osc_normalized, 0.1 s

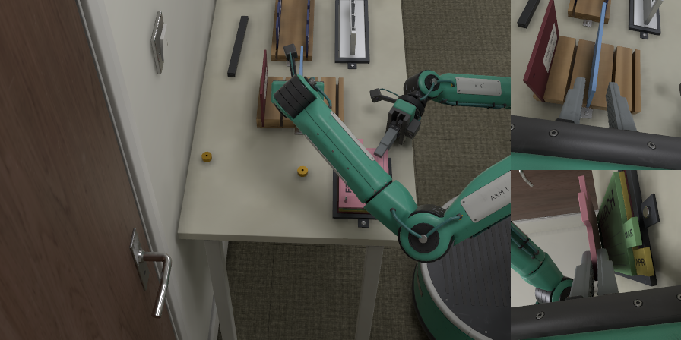R 455 71 52, 51 84 -18, -2 -20 -98, 5. L 641 -35 151, -1 -77 -64, -100 1 0, 26. Base. Camera 606 1165 1345, 8 -62 -78, -100 -6 -5

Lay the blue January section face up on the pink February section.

[-0.001, 0.003, -0.001, 0.000, 0.004, 0.002, 1.00, -0.001, -0.006, -0.003, 0.000, 0.000, 0.000, 0.53, 0.000, 0.000, 0.000]
